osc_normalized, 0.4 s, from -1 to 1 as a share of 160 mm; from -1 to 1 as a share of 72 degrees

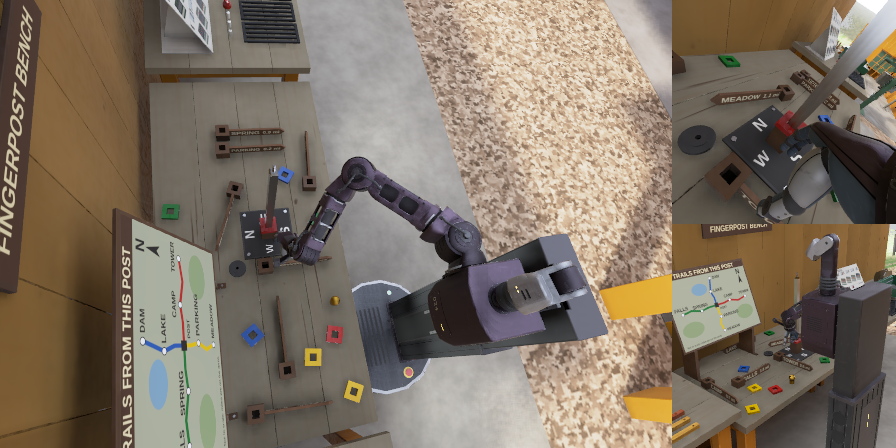R 481 -308 114, 15 14 -98, 14 -98 -12, 63, tips 13 1 104, 19 77 106, 5 77 105, -8 34 56, -18 33 50. Base. Camera 609 38 1303, -26 -32 -91, -96 19 20

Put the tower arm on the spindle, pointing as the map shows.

[0.167, 0.106, -0.190, -0.066, -0.067, -0.096, -0.58, 0.000, 0.000, 0.000, 0.000, 0.000, 0.000, 0.000, 0.000, 0.000, 0.000, 0.000, 0.000, 0.000, 0.000, 0.000, 0.000, 0.000, 0.000]
